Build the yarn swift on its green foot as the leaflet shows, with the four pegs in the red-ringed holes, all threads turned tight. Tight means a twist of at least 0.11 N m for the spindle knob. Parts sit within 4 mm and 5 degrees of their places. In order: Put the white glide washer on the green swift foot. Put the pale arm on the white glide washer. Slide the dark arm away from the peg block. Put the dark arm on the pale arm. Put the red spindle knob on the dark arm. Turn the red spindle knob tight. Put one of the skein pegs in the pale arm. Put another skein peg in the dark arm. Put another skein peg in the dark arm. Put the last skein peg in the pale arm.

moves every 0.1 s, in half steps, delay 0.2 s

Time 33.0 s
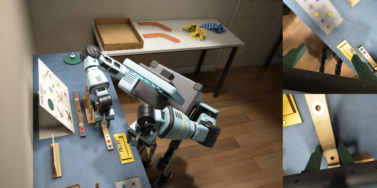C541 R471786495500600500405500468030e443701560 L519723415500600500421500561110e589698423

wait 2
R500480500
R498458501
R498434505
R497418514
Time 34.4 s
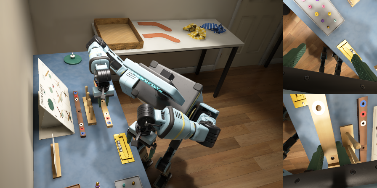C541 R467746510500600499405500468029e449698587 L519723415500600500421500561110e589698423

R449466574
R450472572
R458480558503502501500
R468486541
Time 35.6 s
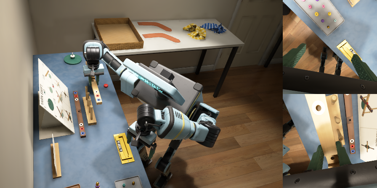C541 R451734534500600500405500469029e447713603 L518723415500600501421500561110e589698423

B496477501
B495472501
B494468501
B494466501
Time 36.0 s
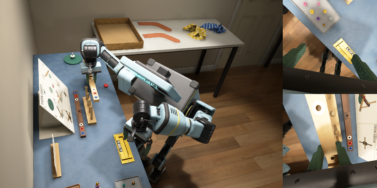C541 R445735541500600500405501468029e440713610 L512723422500600501421500561110e583698430

B494467500
B494469500
R502498499 B494472501
B495477501
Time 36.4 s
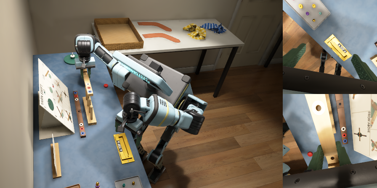C541 R435735552501600500405501468029e430713621 L502723433500600500420500561110e573698441

B497483501
B498489500
hold
hold
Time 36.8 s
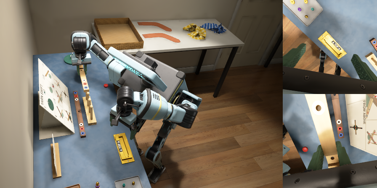C541 R429735558501600500405501468029e425713627 L497723439500600500420500560110e568698447

hold
hold
hold
hold
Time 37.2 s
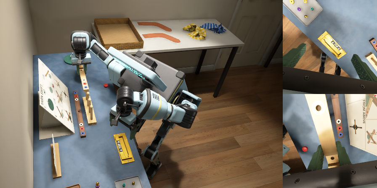C541 R429734558500600500405501468029e425713627 L497723439500600500420500560110e568698447

hold
R499500503
R491504521
R480506539e502532529
R477508547e516520539
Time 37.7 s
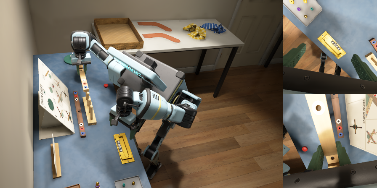C541 R429735558500600500405501468029e424715628 L497723439500600500420500560110e568698447

R477508547e527508543
R478506544e530502542
R477506547e532502541
R473508553e538502546
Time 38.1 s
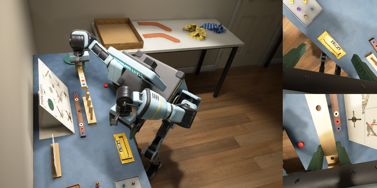C541 R424737569501600500405501468029e429719637 L497723439500600500420500560110e568698447

R469510560501500502500e540506545
R467510566e547502547
R461512578503500501500e566486552
R457514591e583470552
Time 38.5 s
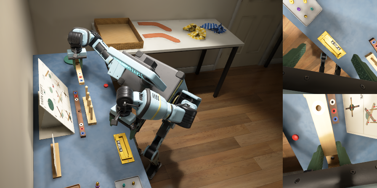C541 R419739579501600499405501468029e435721645 L497723439500600500420500560110e568698447

R452516596e588460542
R451516597e582454527
R451516597e573452514
R451516597e551466507
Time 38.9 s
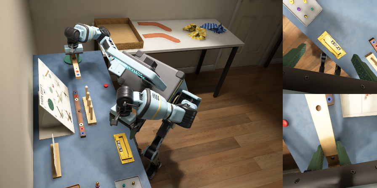C541 R408743600501600500405501468029e455714656 L497723439500600500420500560110e568698447

R450514595e526492507
R450516595e508510510
R452520595e501516508
R454526596e496518508
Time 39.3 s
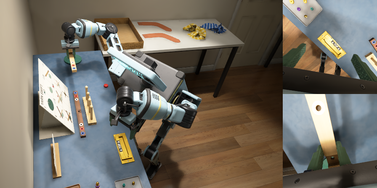C541 R398747622501600499405500468029e462711658 L497723439500600500420500560110e568698447

R457532592e496518506
R459538592
R460542589
R463540586
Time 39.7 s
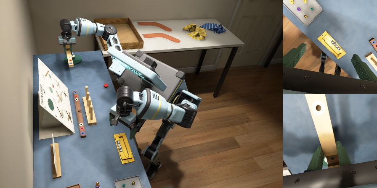C541 R390752640501600499405500468029e461715660 L497723439500600500420500560110e568698447

R471532571
R478524551
R488512526
hold
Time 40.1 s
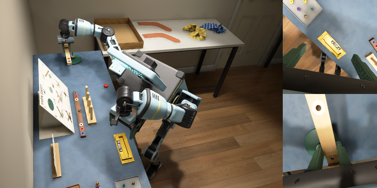C541 R383762658501600499405501468029e458719660 L497723439500600500420500560110e568698447

hold
hold
hold
hold
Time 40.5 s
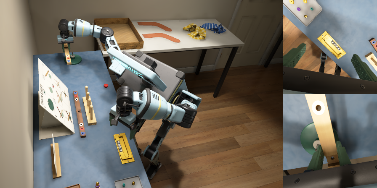C541 R381763661500600500405500468029e457720660 L497723439500600500420500560110e568698447

R521500499
R542502499
R549504501
R543510501
R528514500
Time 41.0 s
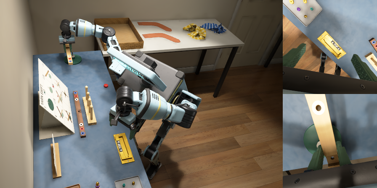C541 R387764661500600500405500468029e464720663 L497723439500600500420500560110e568698447

R513516500
R504518500
R503518501
R500518500
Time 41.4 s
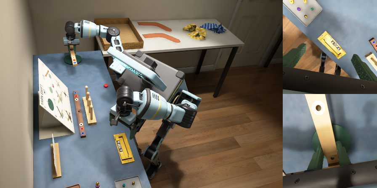C541 R392767661500600500405500468029e468721664 L497723439500600500420500560110e568698447

R500518500
R499512498
R500502500
hold
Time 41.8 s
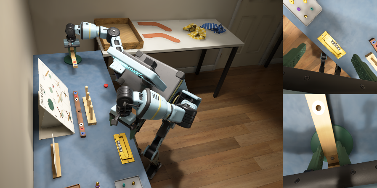C541 R392771661500600500405500468029e468722665 L497723439500600500420500560110e568698447

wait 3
R503502501
hold
R501502502
hold
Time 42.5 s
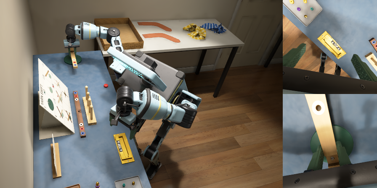C541 R392771661500600500405500468029e469722665 L497723439500600500420500560110e568698447

R498498501
R497498499
hold
R500500496
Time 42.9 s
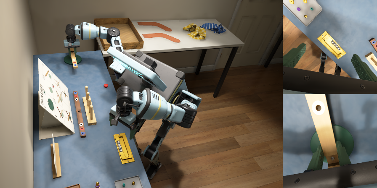C541 R392771662501600500405500469029e468722665 L497723439500600500420500560110e568698447

R501500497501498502500
R504500499
R503500501
hold
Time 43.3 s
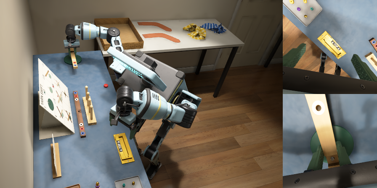C541 R392772661500600501405500468029e469722665 L497723439500600500420500560110e568698447

hold
R498500501
hold
hold
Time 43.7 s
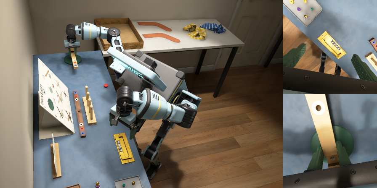C541 R392772661500600500405500468029e469722665 L497723439500600500420500560110e568698447

hold
R500500500
R500502500
R500504500
R500506500
R499508498
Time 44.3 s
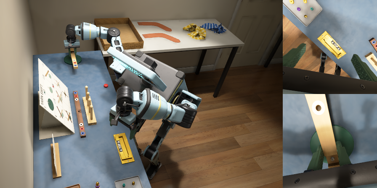C541 R392772662500600500405500468029e469722665 L497723439500600500420500560110e568698447

R499510498
R500510500
R500510500
R500510500
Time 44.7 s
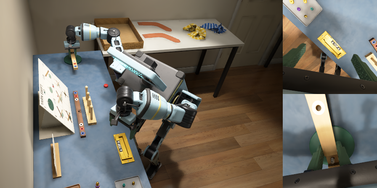C541 R392775661500600500405500468029e469723665 L497723439500600500420500560110e568698447

R500508500
hold
R500500500
hold
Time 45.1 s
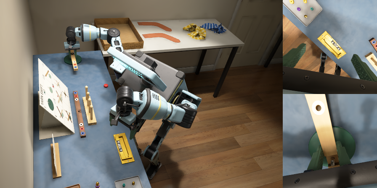C541 R392776661500600501405500468029e469723665 L497723439500600500420500560110e568698447

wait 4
R500500500500500500526 L490512508500490506460
R500498500 L476528515502478512460
R500484500 L460550525501462515460
R499468498 L449568534500448513460
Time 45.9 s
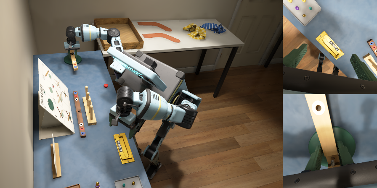C541 R392776661500600500405500468051e469723665 L495726441496600501416496554090e569700446

R502446493497502499500 L447578541500440504464e472526493
R503430480497506499500 L446582543501438497500
R503440445496514500500 L443582542502436495500
R506462412493520498500 L445580542504436494500e436534511
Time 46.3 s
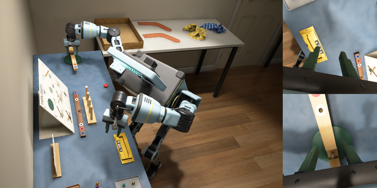C541 R393765659500600499405500470055e468719664 L483742449493600498401493514040e563704445

R511476398492520496500 L446580543504438494500e434542512
R516480394490518497500 L448578543505440496500e439532518
R520480397489516498500 L457562535505450496500
R524480397489514498500 L470544524503464497500
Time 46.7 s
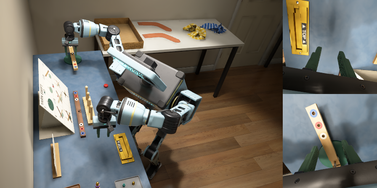C541 R394758641501600495402500482055e467716662 L473758458498600498404498472040e552710447

R528482396490514497500 L485522512502482499500
R530482397490514497500 L495508504
R533480398489516500500
R535482400489520500500
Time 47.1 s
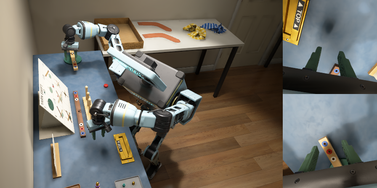C541 R400753616501599487400501495055e465713660 L467766462500600500413500452040e544714451

R535482400489522500500
R537482399488524502500
R538482401488526502500e496470482
R539480403490526502500e480480482
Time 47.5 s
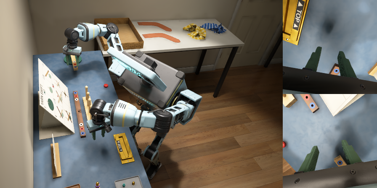C541 R408749594498598480401500511055e463709658 L467766462500600500412500452040e544714451

R539480403490526502500e465494481
R536482401488526502500e469482473
R536484401488526502500e480460463
R539484403491528503500e485448454
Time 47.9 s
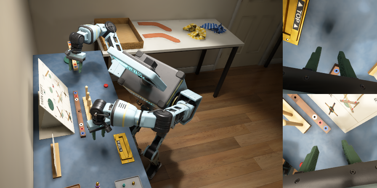C541 R416745573492596475405500530055e458704652 L467766462500600500412500452040e544714451

R539486403491534503500e479454448
R534490408492536503500e475458443
R528494426494530502500e477466449
R521494447494522502500e482476462
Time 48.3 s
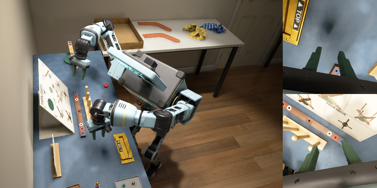C541 R424742552483595473415499552055e453693641 L467766462500600500412500452040e544714451

R511496472e491488480
Re496498495
R499500498498500501500
hold
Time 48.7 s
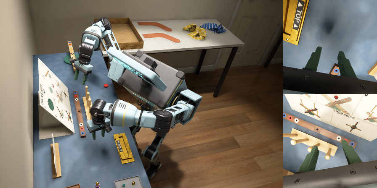C541 R427741545479594473421500561055e451690635 L467766462500600500412500452040e544714451

hold
B500500499
B502499489
B505498472
B507497455
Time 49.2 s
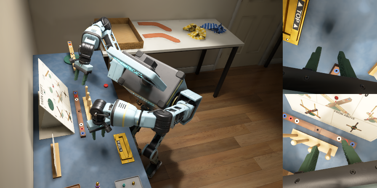C541 R427741545479594472421500561055e452690637 L467766462500600500412500452040e542714451

B508497446
B508497448
R500500500 B507498460
B504499478
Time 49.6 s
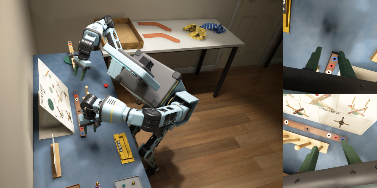C541 R422741561475594476430500571055e460690649 L450766474500600500406500465040e522714452

hold
hold
hold
hold
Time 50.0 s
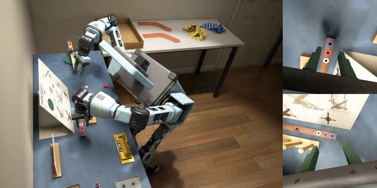C541 R420741568474594477434500575055e462690652 L444766479500600500405500470040e517714453

L500504500
L500516500
L497532499
L497546497
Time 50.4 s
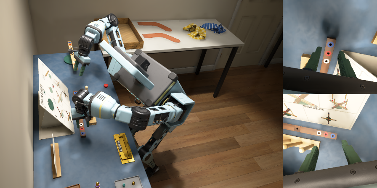C541 R420741568474594477434500575055e462690652 L444767479500600500405500470040e517715453

L497554497
L497550499
L498544501500498500500
L500534500
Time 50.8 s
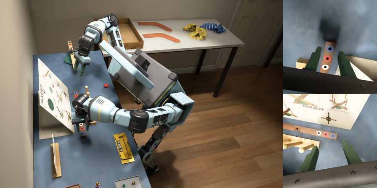C541 R420741568474594477434500575055e462690652 L443777478500600500405500470040e516720451

L500526500e497508499
L500522500e500502500
L501520502
L500512500
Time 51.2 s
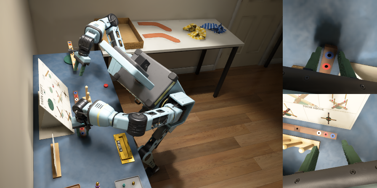C541 R420741568474594477434500575055e462690652 L443783478500600500405500469040e515722450

hold
L500500500
hold
L500500500500500500489
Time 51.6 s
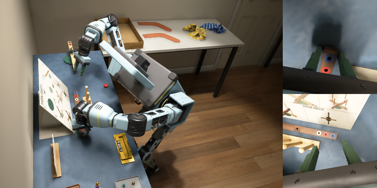C541 R420741568474594477434500575055e462690652 L443786479500600500405500469040e515723450

hold
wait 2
L501500497
L505500485
L510500471
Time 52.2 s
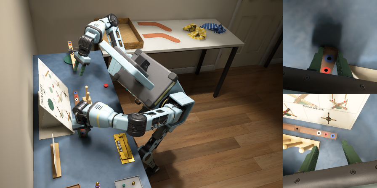C541 R420741568474594477434500575055e462690652 L443786479500600500405500469030e515723450

L516500451
L521500437
L523500430
L523500430e534500470
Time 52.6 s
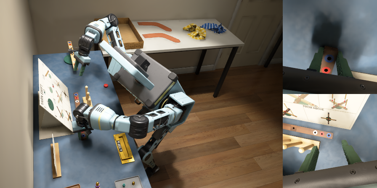C541 R420741568474594477434500575055e462690652 L446786471500600500405500469030e520724445

L523500430e536500472
L523500430e533500475
L525502429
L524500427
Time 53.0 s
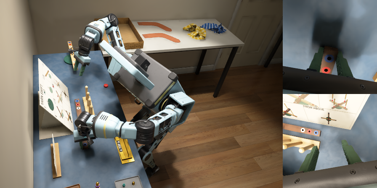C541 R420741568474594477434500575055e462690652 L451786455500600500405500469030e527724439

L522500426
L521500430
L521500441
L517500453
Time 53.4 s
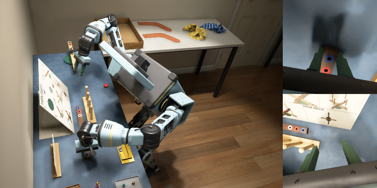C541 R420741568474594477434500575055e462690652 L455786441500600500405500469030e532726435

L507500474
L501500491
hold
hold
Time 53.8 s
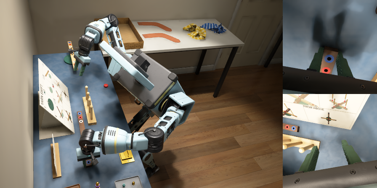C541 R420741568474594477434500575055e462690652 L458786431500600500405500469030e536727432

R494502479503488497500 L500500500500500500514
R487504454506474493500 L500498500
R480506428511462490500 L500486500e501484504
R476506417513454489500 L500470500
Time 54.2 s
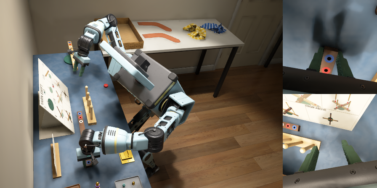C541 R419741563478595477427500569055e457689648 L459786431500600500405500469044e536727432

R479506425512458491500e434492418 L506446500498504501500
R484506444509468495500e446510439 L522434502497510499500
R491502471503482497500e469510469 L551434505493520498500
Re491504493 L579446507490532497500
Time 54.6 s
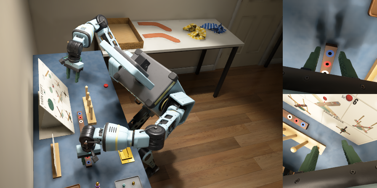C541 R415743547491598482410500544055e443686631 L461776431500600499404500473044e538721433

L593456508489538498500
L595460508489540500500
L595462508489540498500e592500479
L595462508489540500500e589508482
